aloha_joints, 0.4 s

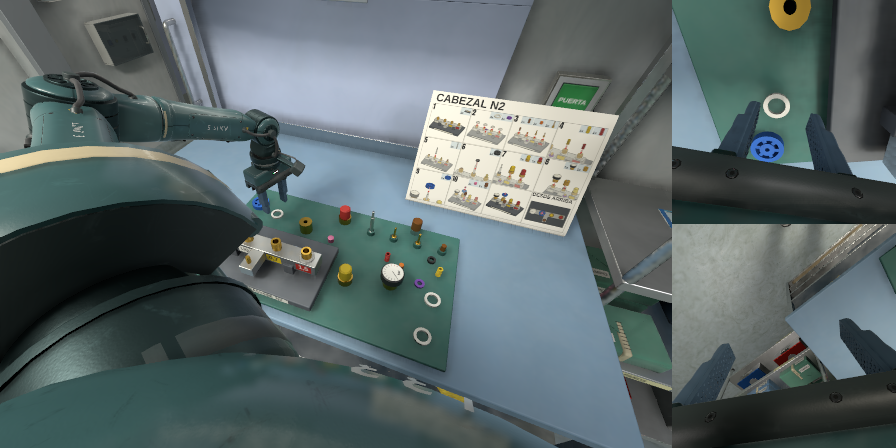R joints 117 56 -95 121 -68 97 -114, 358 -214 330, 0 0 -100, 0 100 0, 110. L joints 76 88 -101 84 -88 66 -87, 349 580 66, -1 0 -100, -99 -14 1, 49. Torso joints 493. Base. Head 47 46. Camera 84 59 562, 47 51 -72, 73 -68 0
[1.330, 1.533, -1.757, 1.462, -1.532, 1.155, -1.511, 0.45, 2.039, 0.985, -1.650, 2.116, -1.188, 1.701, -1.996, 1.00, 0.493, 0.000, 0.000, 0.000, 0.823, 0.799]

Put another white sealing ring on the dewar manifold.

[1.388, 1.494, -1.867, 1.389, -1.507, 1.108, -1.548, 0.45, 2.039, 0.985, -1.651, 2.116, -1.188, 1.700, -1.996, 1.00, 0.493, 0.000, 0.000, 0.000, 0.823, 0.799]
